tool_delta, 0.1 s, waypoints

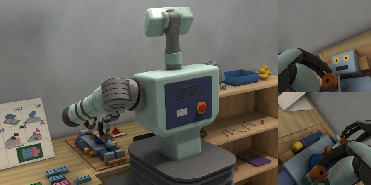R -176 652 1595, 0 100 -1, -66 0 75, 22, tips 12 22 105, 20 56 106, 5 57 106. L -261 653 1738, 0 100 0, 91 0 -42, 22, tips 10 -21 105, 20 -56 105, 5 -56 106. Base. Camera 754, 0 27 96, 100 2 0

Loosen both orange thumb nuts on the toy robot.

R499499501500500497484t502515495i499494498m500495497 L500500499500499503502t501500500i500498500m500499499 B500500500
